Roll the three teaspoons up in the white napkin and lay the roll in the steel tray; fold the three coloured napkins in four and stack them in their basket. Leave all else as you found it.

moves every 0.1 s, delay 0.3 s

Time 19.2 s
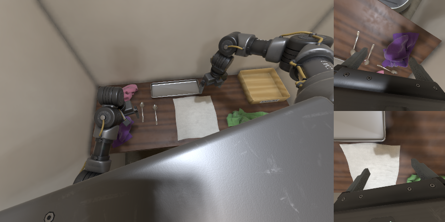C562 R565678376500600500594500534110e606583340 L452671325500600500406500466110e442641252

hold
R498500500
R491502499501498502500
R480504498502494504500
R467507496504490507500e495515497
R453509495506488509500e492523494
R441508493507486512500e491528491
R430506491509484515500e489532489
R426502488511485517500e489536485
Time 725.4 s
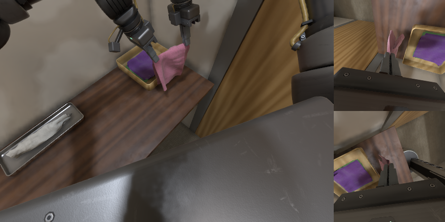C562 R522601374521596483557473423002e550509346 L493601353542591501442526577003e420537310

R500501511499493499500 L510501501499493499500
R501502512499490499500 L510502501499491499500
R501502511499489499500 L510503501499490498500
R502504508499490499500 L509504501499490498500
R502508504499493498500 L507509500499493499500
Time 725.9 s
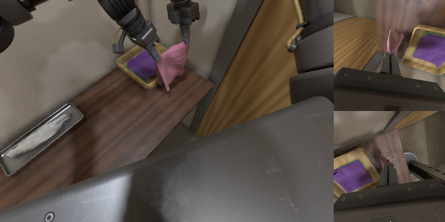C562 R523601379524596484565472430002e546510346 L497601354543590504435528570003e421538310

R503513501 L505514499498497500500
R503517499499499499500 L503517499
R503518499 L501518500498500500500
R500518501 L499518501
R497518502 L497517502
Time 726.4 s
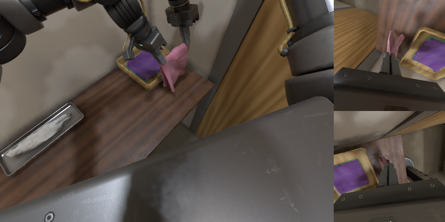C562 R524606380527595485570469436002e543514347 L500606354544590505430531564003e422544311

R494516504 L494516505500500501500
R492515506501500501500 L492515507500500502500
R491514508 L492514507
R491515509502500501500 L491514508500501502500
R490514509502500502500 L490514509501501503500
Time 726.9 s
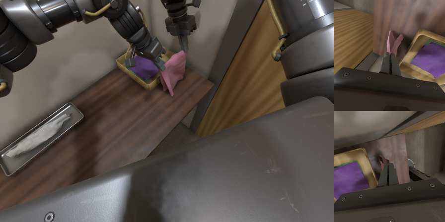C562 R522615382527595484571469436002e540520349 L498615356542590504429530564003e423548312

R489513509503500502500 L489513510502500503500
R489512510503500503500 L489512509502500503500
R489512510503500503500 L488512510502500503500
R488511510502500502500 L489511510502500503500
R488510511503499502500 L488511511502500503500
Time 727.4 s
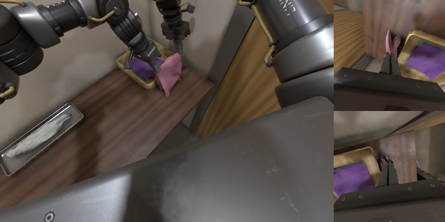C562 R517622387524596488571474435002e536527350 L493622360539592505429526565003e424551312

R487510511503499502500e494518502 L488510511502500503500
R488510511503500503500e494518502 L487510511502500503500
R488511510502500503500 L488510511502500504500
R488510511503500503500 L487510511502500504500
R487509512504500504500 L487509511503500504500
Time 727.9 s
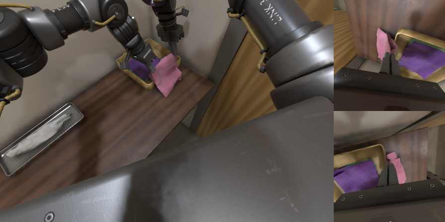C562 R511628392520598492573480434002e532535351 L487628366534594508428520566003e426552312

R487509512505500505500 L487509511504500505500
R486509512505500506500 L487509512505500506500
R486509512505500506500 L487509512505500507500
R487509512505500506500 L486509512504500507500
R487508513505500506500 L487508512504500506500e507499501
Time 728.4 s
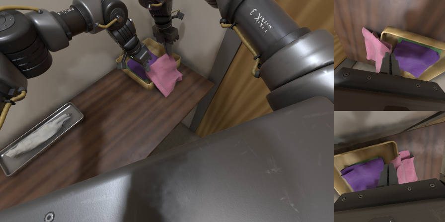C562 R504632398513599499574490433002e530540351 L480632372526596513427511567003e428553313

R486508513505500506500 L486508513505499506500e505499501
R486508512505500506500 L486508513505499506500
R486507512505500506500 L485507512505500506500
R486507513505500506500 L486507512505500506500
R485507513506500506500 L486507513505500507500
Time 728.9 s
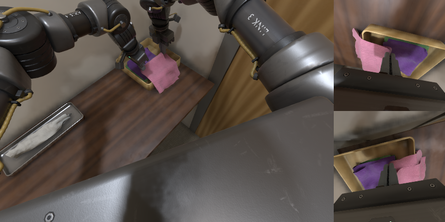C562 R497637405503600507574503433002e530544351 L473637378515597521426497567003e432553313

R485507513506500506500 L486507513505500507500
R486506513506500506500 L485506513505500507500
R485506513505500507500 L485506513505500506500
R485506513505500507500 L485505513505500506500
R485505513506500506500 L486505513506500507500
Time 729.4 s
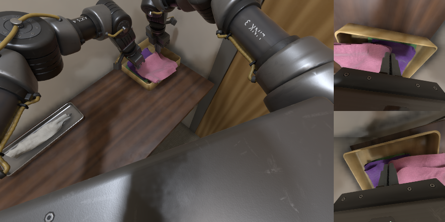C562 R490641411493598516573516434002e530549351 L466641385505596529427483566003e434556313

R485505513506500506500 L486505513506499507500
R485505513506500506500 L486505513505499507500
R486504514506500506500 L485504513505500506500
R486505513506500506500 L486504513505500506500
R488503511505500505500 L487503511504500505500
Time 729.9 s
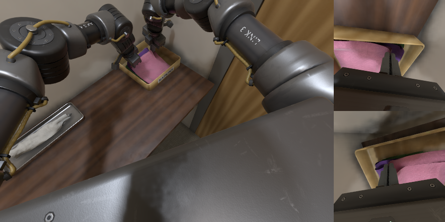C562 R482643418482595525570530436002e529555351 L458644391494593537429469564003e438559313

R491502507503500504500 L492502508503500504500
R495500504 L495501504
L499500501501500501500
hold
hold
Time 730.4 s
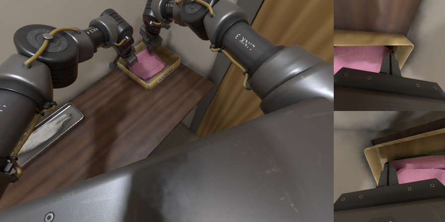C562 R477645423475592532568540438002e528559350 L453645396487589543432460562003e441562313

hold
R500500500500500500512 L500500500500500500511
hold
hold
hold
hold
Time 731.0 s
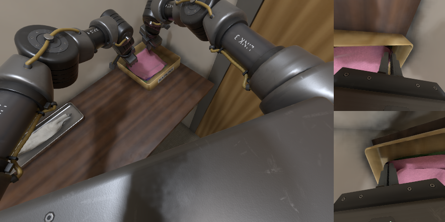C562 R477645423475592532568540438010e527560350 L453645396486589543432460562014e441562313

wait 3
R499496500 L500497500
R499492501 L499493500
R499488501 L499488501500500499500
R499485501500500499500 L499485501499500499500
R500483501499500499500 L499483500499500499500
R500484499499500498500 L500483499499500498500
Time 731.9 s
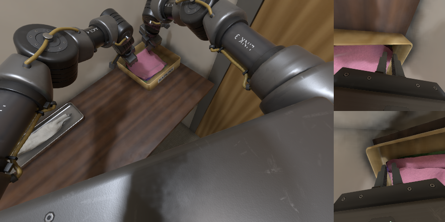C562 R477643423475592532568540438014e527558350 L453643396487589543432460562014e440560313

R503484498498500498500 L501484498498500497500
R503484496498500498500 L503484496
R505485495498500498500 L505485495499500498500
R506485494498500498500 L506485494499500498500
R507486493498500498500 L506486493498500497500
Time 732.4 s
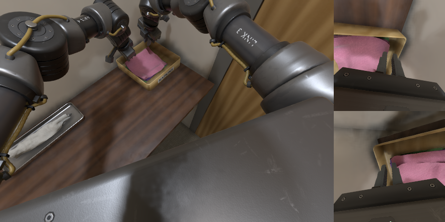C562 R477635423478593530569537437014e527552350 L453635396490591541431464563014e438554313

R507486493498500498500 L507487493498500497500
R508487492498500498500 L508488492498500498500
R508489491498500498500 L509489492499501498500
R507491492 L507491492
R505494494 L505493494499500499500
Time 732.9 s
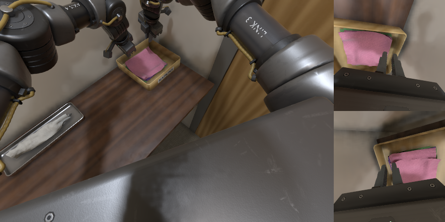C562 R480628420481594527570532436014e530543351 L456628393494592539430468563014e434548313

R503496497
hold
hold
hold
hold
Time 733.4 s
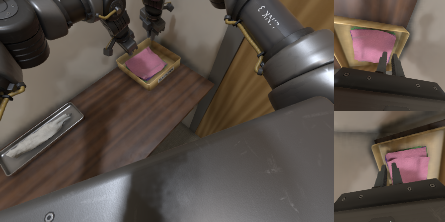C562 R483624417482595526570530436014e534539352 L459624390495593538429470564014e433546313

hold
hold
R502497496499500498540 L501497494499499499540
R505494492498500497540 L501494488498499498540
R507489486497500497540 L500489481497498497540
R509486482496500496540 L500486476497497496540
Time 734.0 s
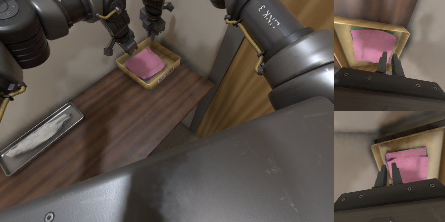C563 R483624416483595525571529436015e534539352 L459624389496593537429471564014e432546313

R510485481496500495536 L501485475496496496539e480484495
R511485481496500495500 L501485474495496495500e481485495
R511486480495500495500 L501486474495496496500
R511485480495500495500 L502485474495497496500e481487493
R510486480495500495500 L502486474495497496500e485482493
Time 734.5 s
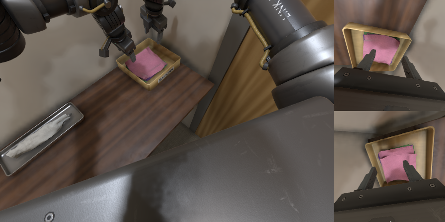C562 R488618408490598519573520434080e537531351 L460618378500595531424480562080e422539311

R511485481496500496500 L500485474495497495500e484480492
R511485481496500496500 L501486474496496495500e484480491
R511485481496500495500 L502485474496496496500e485483491
R510485481495500495500 L502485473495497496500e485488492
R510486481495500495500 L501485474495497496500e486486491
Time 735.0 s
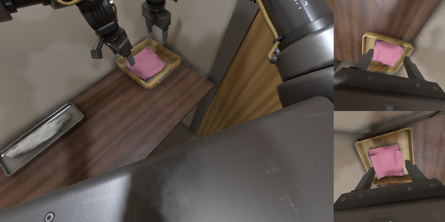C562 R494610397498599511574509433080e539522349 L460610364506597524418491557080e413531307

R510486480495500495500 L501486474495497495500e486483490
R510486481496500495500 L501486475495497496500e487485490
R509487484497500496500 L501488479496497497500e488491492
R506491488497500497500 L501492485497498497500e491496495
R503495494 L501496492
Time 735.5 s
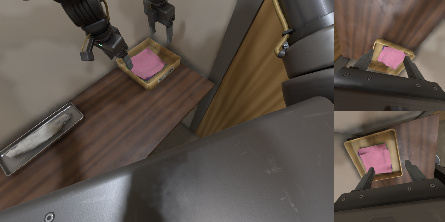C562 R498603388506600504574498433080e540515347 L461603352512598517415501553080e406523302

hold
hold
hold
hold
hold
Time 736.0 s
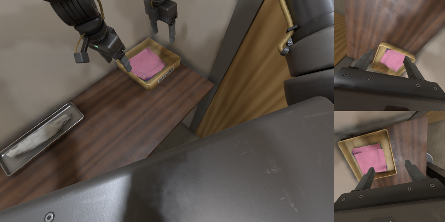C562 R500601385509600501574494433080e541513346 L461601348514598515415504552080e403522301

hold
hold
hold
hold
hold
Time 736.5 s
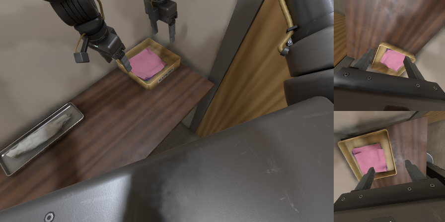C562 R500601385509600501574494433080e541513346 L461601348514598515415504552080e403522301

hold
R500500500
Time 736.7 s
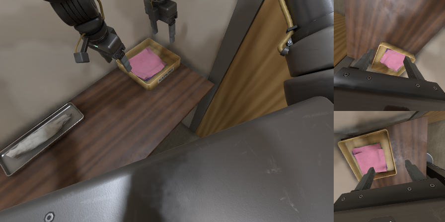C562 R500601385509600501574494433080e541513346 L461601348514598515415504552080e403522301

hold
hold
hold
hold
hold
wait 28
done
